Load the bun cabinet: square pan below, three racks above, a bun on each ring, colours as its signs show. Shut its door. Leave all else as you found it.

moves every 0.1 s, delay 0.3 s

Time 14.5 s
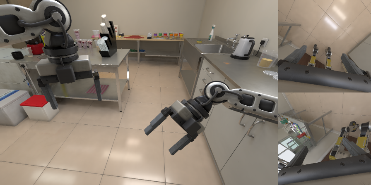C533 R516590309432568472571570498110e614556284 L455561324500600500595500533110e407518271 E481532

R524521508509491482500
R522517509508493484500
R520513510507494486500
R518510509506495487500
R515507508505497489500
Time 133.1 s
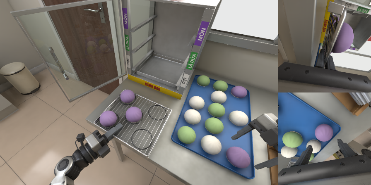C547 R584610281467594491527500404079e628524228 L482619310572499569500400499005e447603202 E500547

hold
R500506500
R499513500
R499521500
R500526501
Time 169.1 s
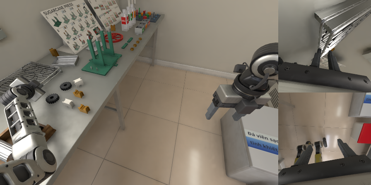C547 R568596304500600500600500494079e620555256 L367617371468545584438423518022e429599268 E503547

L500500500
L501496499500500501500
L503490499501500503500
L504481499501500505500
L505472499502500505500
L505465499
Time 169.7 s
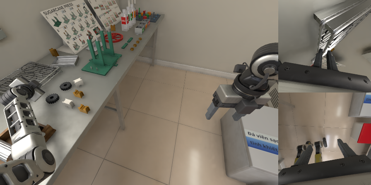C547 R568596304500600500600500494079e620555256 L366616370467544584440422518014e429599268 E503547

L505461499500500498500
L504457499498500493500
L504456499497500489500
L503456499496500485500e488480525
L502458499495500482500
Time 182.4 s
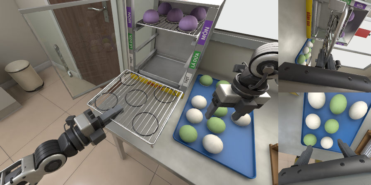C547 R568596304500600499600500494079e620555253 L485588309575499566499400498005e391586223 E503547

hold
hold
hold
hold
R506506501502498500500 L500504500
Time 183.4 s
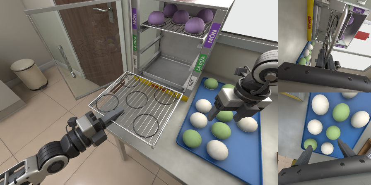C547 R572600305500600505600500498079e622554253 L486591309575498566499400498005e392586224 E503547

R508508502 L502535501
R502502500 L502535501
L503531500
R500500500 L502525500
L501517500
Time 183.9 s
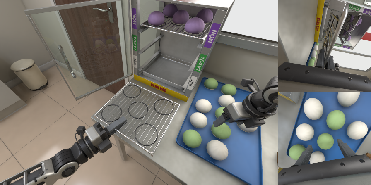C547 R581610307498599517600500509079e626549240 L487608309576498565499400498005e391587230 E503547

L501510500
L501504500
hold
hold
R500506500
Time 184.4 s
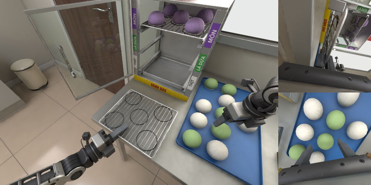C547 R582610307499599517600500509079e626549240 L488619309576499565500400499005e394590233 E503547

R500514500
R499524500
R499529499
R499525500501500500500
R500517500
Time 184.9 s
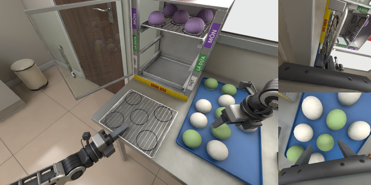C547 R581614307499599517600500509079e626550240 L488619310576499565500400499005e394590233 E503547

R500509500
hold
hold
R500499500500500500489
hold
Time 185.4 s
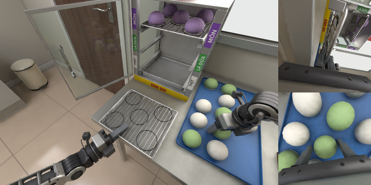C547 R581624307499598518600500509079e625555241 L488619309576499565500400499005e394590233 E503547

hold
hold
R500500500500500500497
hold
R500500500500500500495
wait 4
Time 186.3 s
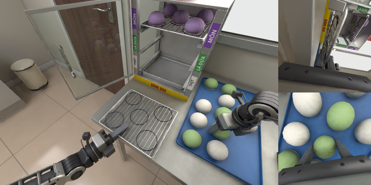C547 R581624307499598518600500509064e625555241 L488619310576499565500400499005e394590233 E503547

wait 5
R500493499
R499484499500499500500
R496472500500498500500
R489465501499496500500
R476465502499493500500
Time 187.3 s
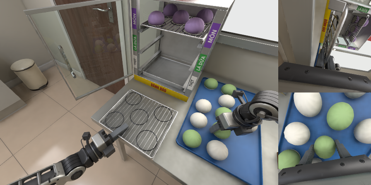C547 R581622306499598518600500509062e625554241 L488619309576499565500400499005e394590233 E503547

R463469504500489500500
R453477504500485500500
R447485505500483500500
R443493505500483500500e472519544
R442497505500482500500
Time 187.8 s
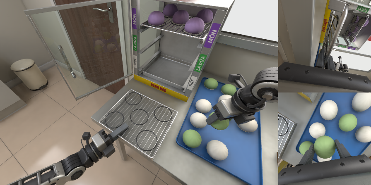C547 R569605308496598517597500523062e624554247 L488619310576499565500400499005e394590233 E503547

R442499505500482500500
R442500504500482501500
R442500504500482501500
R442499505500482500500
R442499505500482500500
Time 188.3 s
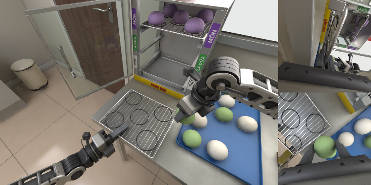C547 R537602311491599514584500554062e607565270 L488619309576499565500400499005e394590233 E503547

R442500504500482501500
R442500504500482501500
R442501504500482500500
R442502504501482501500
R445503504501483501500
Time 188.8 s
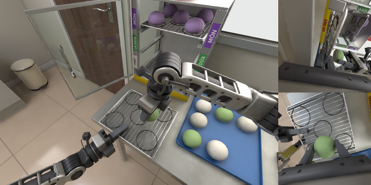C547 R505602313486599510561501579062e582568288 L488619310576499565500400499005e394590233 E503547

R454508504500485501500
R465512503500489501500
R480513502500494501500
R492512501
R498507500501499501500
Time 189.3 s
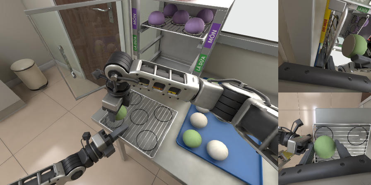C547 R477605316484599505533500594062e556564295 L488619310576499565500400499005e395590233 E503547

R500502500
R500500500500500500500
hold
hold
R501503501
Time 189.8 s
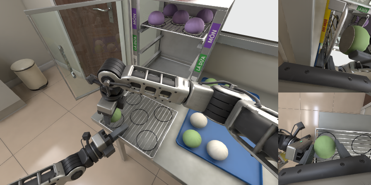C547 R473609316483598505529500596062e551565295 L488619310576499565500400499005e394590233 E503547

R501507501
R501512501500501500500
R500515501
R500514501
R500509501500500500517
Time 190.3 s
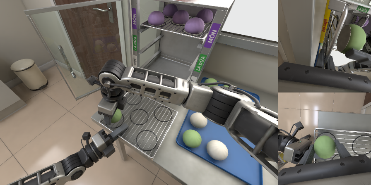C547 R473611316483598505529500596062e551566294 L488619310576499565500400499005e394590233 E503547

R500504500
R500502500
L500499500
hold
hold
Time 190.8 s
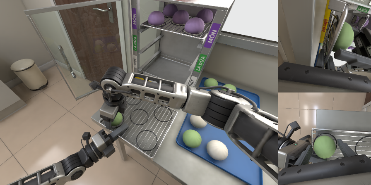C547 R473616317484599505530500595079e551568293 L488619309576499565500400499005e394590233 E503547

R500491499 L500499500
R502482499500501500500
R511476499501503500500e510495503
R522475499500505500500e519497502
R536482498500509500500
R547490497500512500500
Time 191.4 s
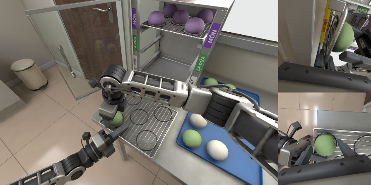C547 R473613316483598505530500595079e551567294 L488619310576499565500400499005e394590233 E503547

R554497497500513500500
R557500498499514500500
R558500499499515500500
R559501500500515499500
R558501501500514499500
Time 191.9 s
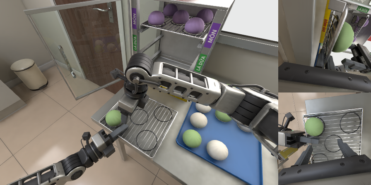C547 R494604315484598509547500588079e571567292 L488619310576499565500400499005e394590233 E503547

R558500502499514500500
R558500503499514500500
R558501504500515500500
R557501505500515500500
R557500507500514500500
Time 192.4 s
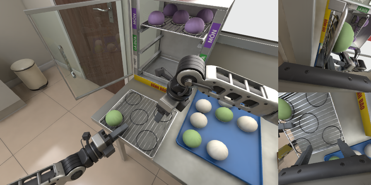C547 R526604315487598512569500572079e598566279 L488619309576499565500400499005e394590233 E503547

R557500508500514499500
R558501508500514499500
R557501510500514500500
R556503511500514500500
R552507511500514500500
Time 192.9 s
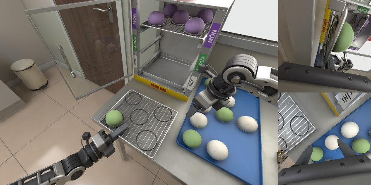C547 R558605318491598516586500550079e616559261 L488619310576499565500400499005e394590233 E503547

R547511510500512500500
R535511507500509499500
R522508505500506499500
R511505502
hold
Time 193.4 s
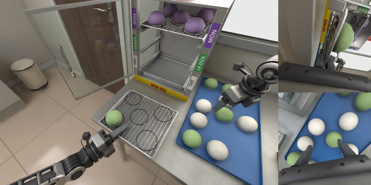C547 R587608324494598517596501527079e623553250 L488619310576499565500400499005e394590233 E503547

R500500500
hold
hold
hold
R500506500
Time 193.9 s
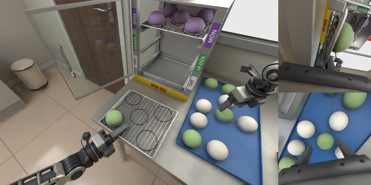C547 R593610325496598517598500522079e623553249 L488619310576499565500400499005e394590233 E503547

R500513500
R499523501
R499529501
R499525500
R500517500
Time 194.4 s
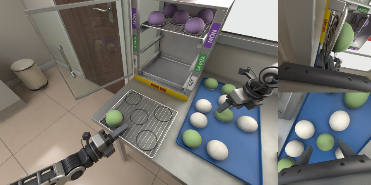C547 R593614325496598517598500522079e623554249 L488619310576499565500400499005e394590233 E503547

R500508500
hold
hold
R500500500500500500489
hold
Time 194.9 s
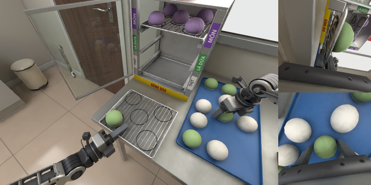C547 R593624325496598517598500522079e621558250 L488619310576499565500400499005e394590233 E503547

hold
hold
R500500499500500500497
hold
hold
R500500500500500500495
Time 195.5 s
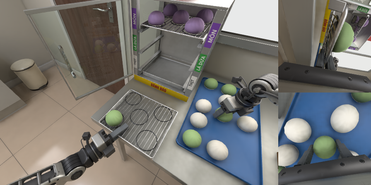C547 R593624325496598517598500522068e621558250 L488619310576499565500400499005e394590233 E503547

hold
hold
hold
hold
hold
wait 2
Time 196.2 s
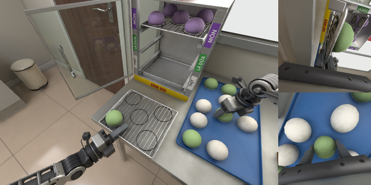C547 R593624325496598517598500522062e621558250 L488619310576499565500400499005e394590233 E503547

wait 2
R501493500
R500484500
R496472499
R490465497499500500500
R478465494
R465469491
R454477490
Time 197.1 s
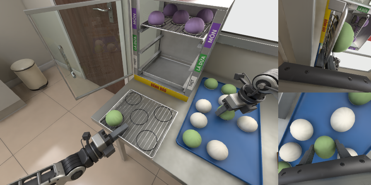C547 R592617325496598517598500522062e622556249 L488619310576499565500400499005e394590233 E503547

R448486490
R444494493
R443497497
R442499500
R443500504
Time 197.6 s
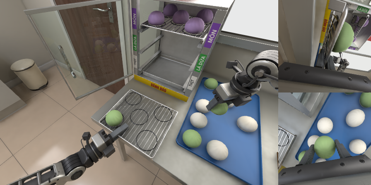C547 R572603321496599517598500522062e620556256 L488619310576499565500400499005e394590233 E503547

R444500508
R444500512
R444500515
R446499519
R448500522
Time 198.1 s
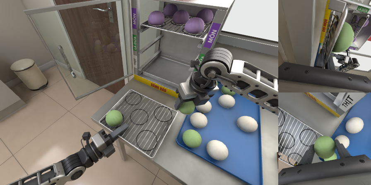C547 R541602322496599516598500522062e602565275 L488619310576499565500400499005e394590233 E503547

R449501525
R450502528
R453503530
R462508526
R472513520
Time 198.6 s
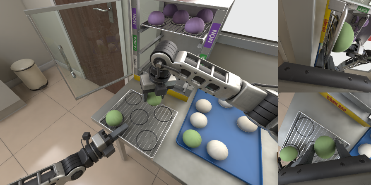C547 R511602333497599516598500522062e575565292 L488619310576499565500400499005e394590233 E503547

R484514513
R494511506
R499507502
hold
hold
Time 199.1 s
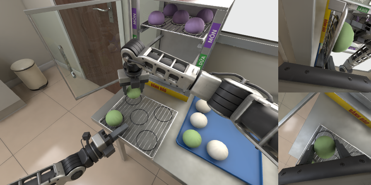C547 R493607345497599516598500522061e554562296 L488619309576499565500400499005e394590233 E503547

hold
hold
R501503500
R500507500501500500500
R500513500
R500516500
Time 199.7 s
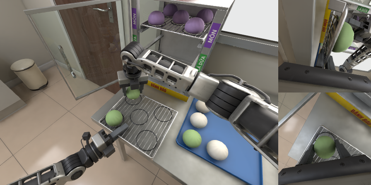C547 R492609346496599516598500522061e554563296 L488619310576499565500400499005e394590233 E503547

R500514500
R500509500500500500517
R500504500
L500498500502500499500
hold
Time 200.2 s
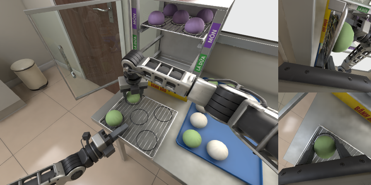C547 R493616346496598517598500522062e554565295 L488619310576499565500400499005e394590233 E503547

hold
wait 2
R500491500
R502481498
R510474492
R520474484499501500500
